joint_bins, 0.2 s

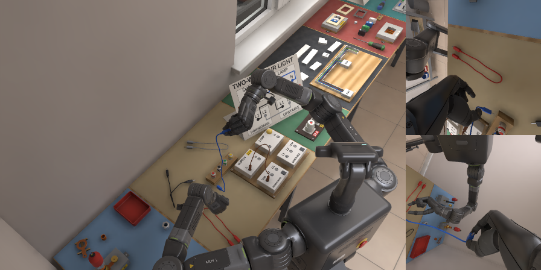R joints 102 10 -60 73 132 -75 -107, 427 138 434, 28 77 -57, -94 35 0, 1, tips 15 34 125, 16 56 126, 7 45 63, -10 43 56, -22 42 51. L joints 75 74 -78 126 99 -66 -144, 380 216 95, 62 -47 -63, 76 14 64, 16, tips 15 -25 124, 15 -69 125, 6 -43 74, -10 -40 66, -21 -39 60. Torso joints 273. Base. Camera -217 588 1379, 55 -30 -78, -51 -86 -3

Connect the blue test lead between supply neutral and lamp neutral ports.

129 117 133 105 135 106 109 1 128 128 128 128 128 128 128 128 128 128 128 128 128 128 128 128 127 126 143 94 125 117 42 128 128 128 128 128 128 128 128 128 128 128 128 128 128 128 128 128 128 128
